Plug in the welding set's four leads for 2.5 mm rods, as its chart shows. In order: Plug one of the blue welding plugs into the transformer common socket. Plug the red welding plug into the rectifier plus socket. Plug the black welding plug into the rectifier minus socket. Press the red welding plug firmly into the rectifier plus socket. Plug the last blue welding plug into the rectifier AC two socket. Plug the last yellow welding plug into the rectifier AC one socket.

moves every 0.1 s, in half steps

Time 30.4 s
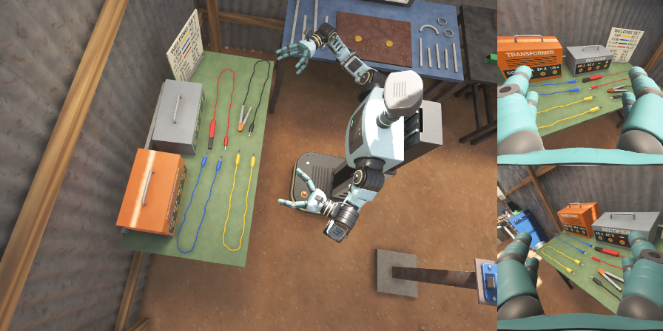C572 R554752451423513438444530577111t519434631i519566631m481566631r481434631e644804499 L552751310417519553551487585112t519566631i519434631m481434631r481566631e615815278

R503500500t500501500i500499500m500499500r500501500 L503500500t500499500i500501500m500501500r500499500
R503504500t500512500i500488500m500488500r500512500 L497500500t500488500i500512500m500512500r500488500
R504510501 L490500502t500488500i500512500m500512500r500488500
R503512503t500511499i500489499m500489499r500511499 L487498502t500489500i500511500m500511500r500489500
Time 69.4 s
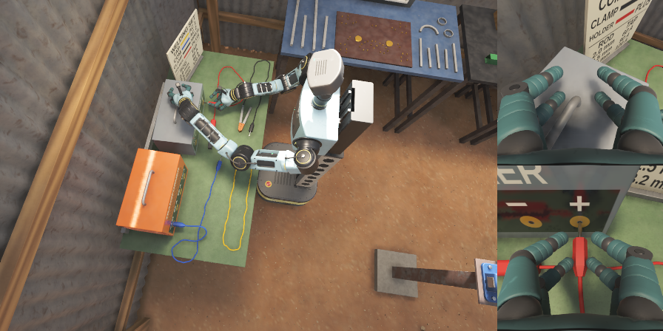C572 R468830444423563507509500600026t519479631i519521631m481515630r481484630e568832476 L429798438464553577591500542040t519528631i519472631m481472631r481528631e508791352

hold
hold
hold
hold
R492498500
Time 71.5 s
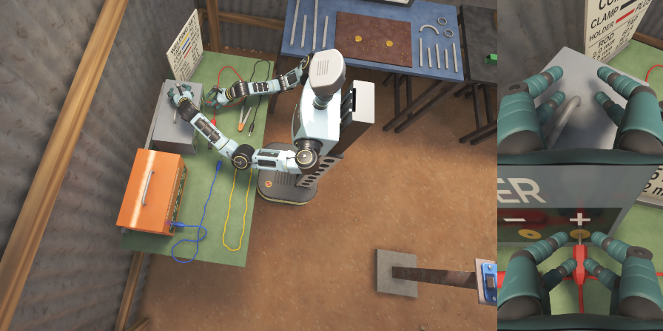C572 R463830444423564507509500600026t519479631i519521631m481512628r481489628e563830475 L429798438464553577591501542040t519528631i519472631m481472631r481528631e508791353

R497504500
R497506500
L499500499
R497504500
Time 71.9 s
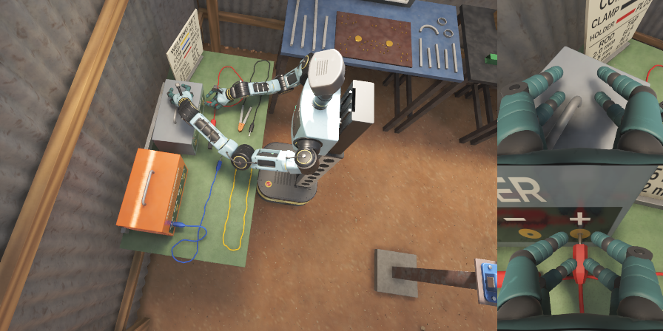C572 R463830444423563507509500600026t519479631i519521631m481512628r481488628e564831475 L429798438464553577591500542040t519528631i519472631m481472631r481528631e508791353

hold
hold
Rm500490499r500510499
Rm500480489r500520489
hold
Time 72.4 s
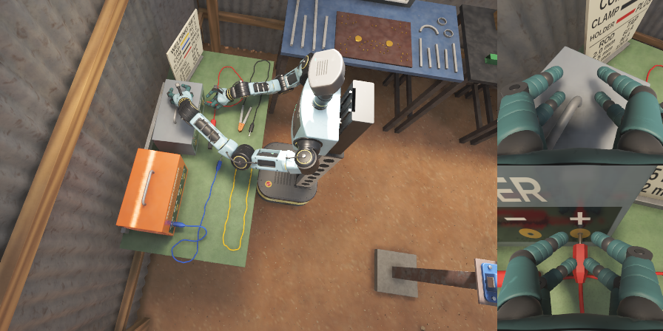C572 R463830444423563507509500600026t519479631i519521631m481512629r481489628e564831475 L429798437464553577591501542040t519528631i519472631m481472631r481528631e508791353

Rr500520489
Rm500480490
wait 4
R490506502
R483506501
R479506503
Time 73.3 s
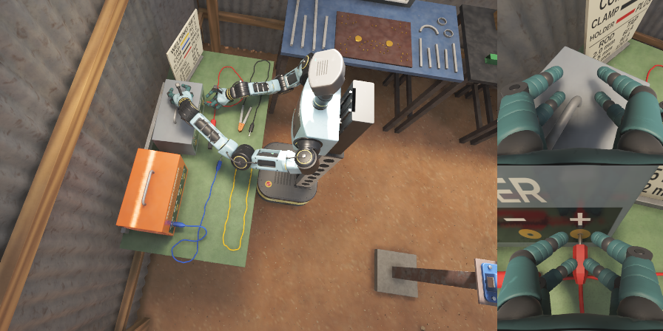C572 R463830444423563507509500600026t519479631i519521631m481512628r481489628e563831475 L429798437464553577591501542040t519528631i519472631m481472631r481528631e508791353

R473506503
hold
hold
hold
R490508502
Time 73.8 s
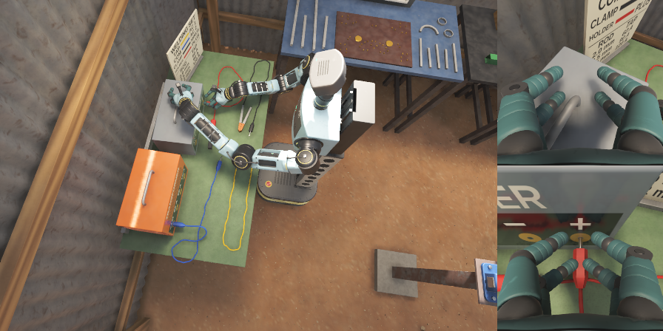C572 R462829444423564507509500600026t519479631i519521631m481511627r481490627e562830474 L429798437464553577591501542040t519528631i519472631m481472631r481528631e508790353

R496508502e505500510
hold
hold
hold
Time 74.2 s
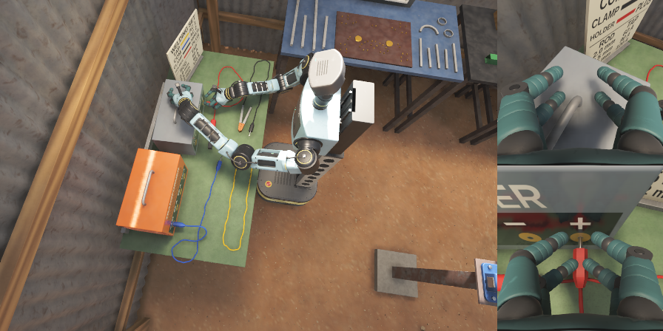C572 R462829444423563507509500600026t519479631i519521631m481511627r481490627e562830475 L429798437464553577591501542040t519528631i519472631m481472631r481528631e508790353

Rm500497498r500502498
Rm500512498r500487499 L500500500
Rm500510497r500489497
Rm500510497r500489498
Rm500506500r500495500
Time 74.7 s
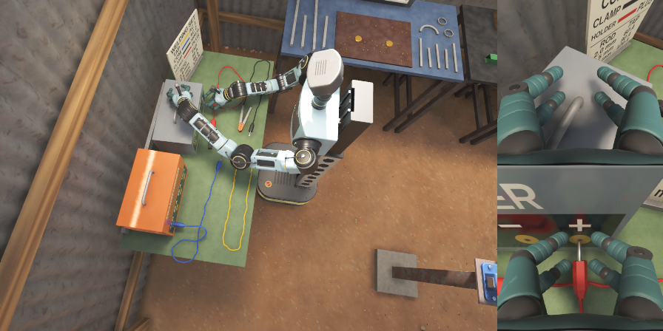C572 R460831445423563507509500600026t519479631i519521631m481520625r481479625e562830475 L428799438464553577591500542040t519528631i519472631m481472631r481528631e508791353

Rm500500503r500502503
Rm500496504r500506504
Rm500495504r500506504
Rm500497503r500503503
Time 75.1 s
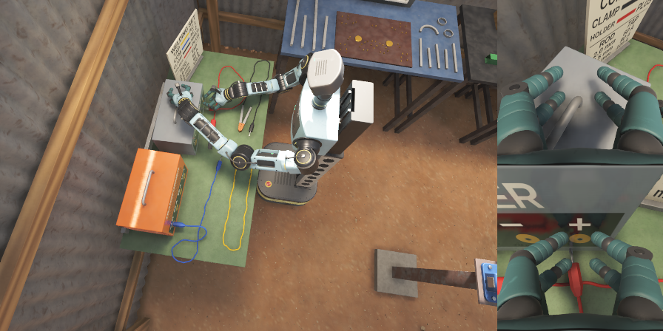C572 R461830445423563507509500600026t519479631i519521631m481520628r481481628e562830475 L428798438464553577591500542040t519528631i519472631m481472631r481528631e508791352

Rm500499503r500501503
hold
hold
hold
R511500497500494500500m500503500r500496500
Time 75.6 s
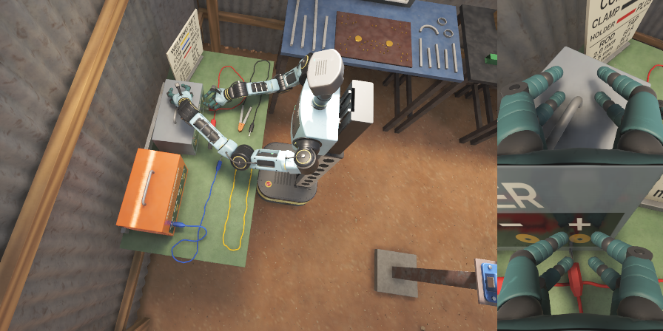C572 R461830445423563507509500600026t519479631i519521631m481519631r481483631e562830475 L428798438464553577591500542040t519528631i519472631m481472631r481528631e508791352

R522504496501486499500
R541516491500476497500
R550530489500468494500
R543542491498474496500
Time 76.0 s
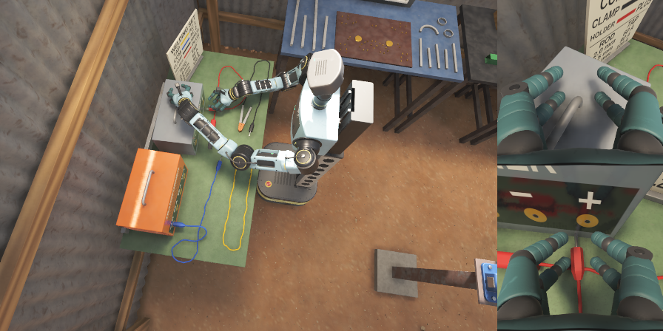C572 R468834443424565495493500600026t519479631i519521631m481521631r481479631e568831480 L428798438464553577591500542040t519528631i519472631m481472631r481528631e508791352

R527544494498484496500
R511538497
R504530498
R501518499500498500500
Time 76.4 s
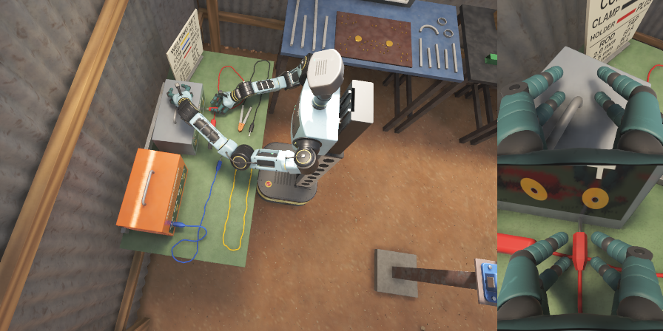C572 R470841442425566491489501599026t519479631i519521631m481521631r481479631e573831482 L428798438464553577591500542040t519528631i519472631m481472631r481528631e508791352

R503508500
hold
hold
hold
Rm500483498r500517498
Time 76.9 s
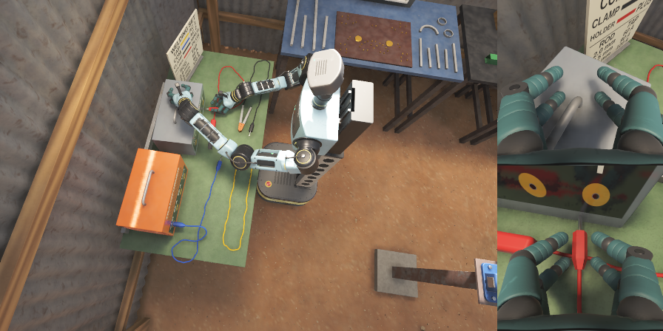C572 R470841442425565491488500599026t519479631i519521631m481521631r481479631e574831483 L428798438464553577591500542040t519528631i519472631m481472631r481528631e508791352

Rm500476490r500524490
Rm500476490r500524490
Rm500477489r500523489
Rm500477489r500523488
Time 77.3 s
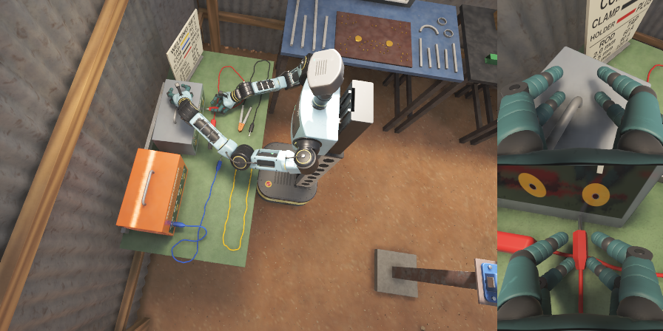C572 R470841442425566491488500599026t519479631i519521631m481515630r481487630e574831482 L428798438464553577591500542040t519528631i519472631m481472631r481528631e508791352

hold
hold
hold
hold
R508486500500504500500
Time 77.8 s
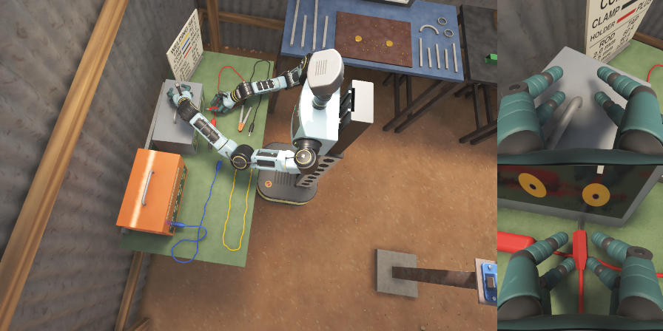C572 R470841442425565491488500599026t519479631i519521631m481515631r481487630e574831482 L428798438464553577591500542040t519528631i519472631m481472631r481528631e508791352

R517470499500508500500
R528456498501514499500e494502492
R537452498501520499500e494504486
R541456499500522497500
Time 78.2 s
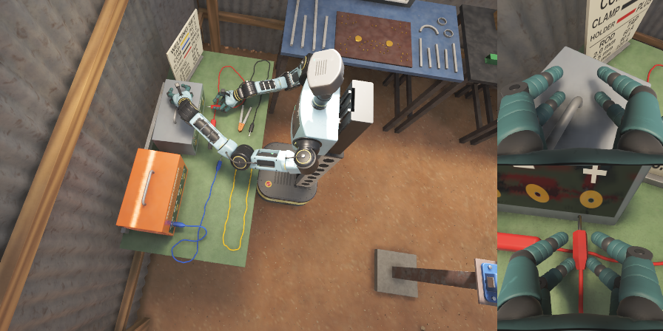C572 R474835442425566497496500600026t519479631i519521631m481515631r481487630e574832481 L428798438464553577591500542040t519528631i519472631m481472631r481528631e508791352

R540466501499522499500
R534478501499518499500
R527486500501514499500
hold
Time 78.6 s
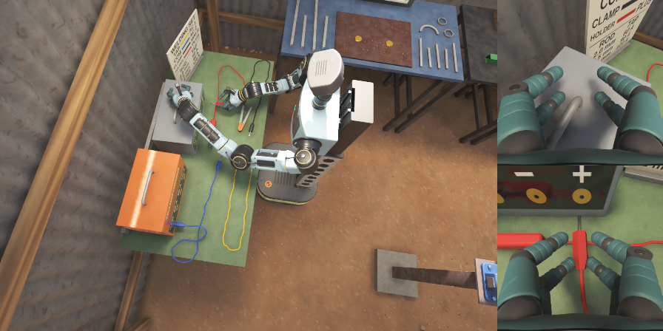C572 R480831443426567505507501600026t519479631i519521631m481515631r481487630e575833478 L428798438464553577591500542040t519528631i519472631m481472631r481528631e508791352

hold
hold
hold
R487500499500504500500
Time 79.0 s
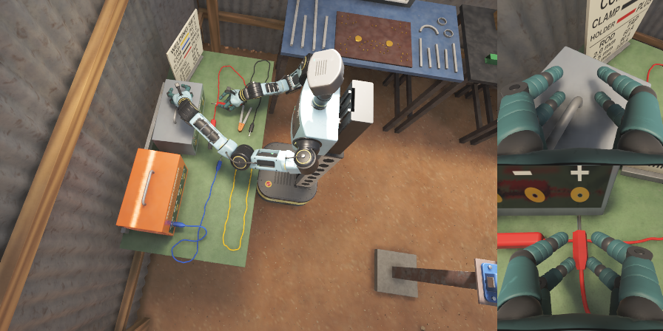C572 R481830443426567506509500600026t519479631i519521631m481515631r481487630e574833477 L428798438464553577591500542040t519528631i519472631m481472631r481528631e508791353

R470500500500506500500
R462500501500508500500
R462500501
R466498502
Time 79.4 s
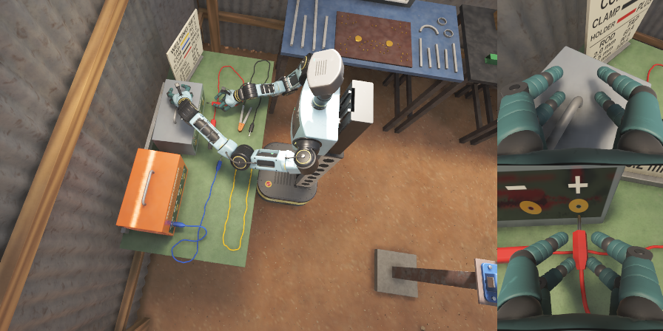C572 R474831443427567509513500599026t519479631i519521631m481515631r481487630e570833474 L428799438464553577591500542040t519528631i519472631m481472631r481528631e508791353

R470498503
R476498503500500500500e476492500
R479498503
R486498501
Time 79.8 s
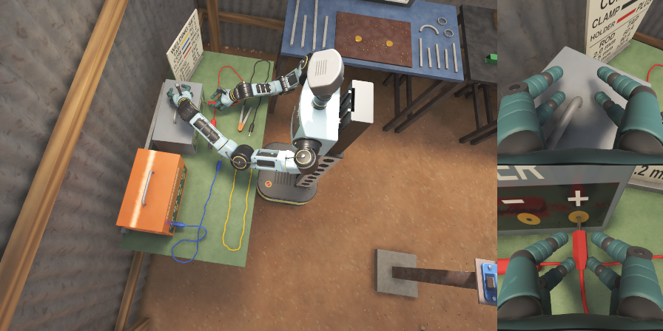C572 R469831444427568509513500599026t519479631i519521631m481515631r481487630e566832474 L428798438464553577591500542040t519528631i519472631m481472631r481528631e508791352

hold
hold
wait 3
L504498498
L507496498
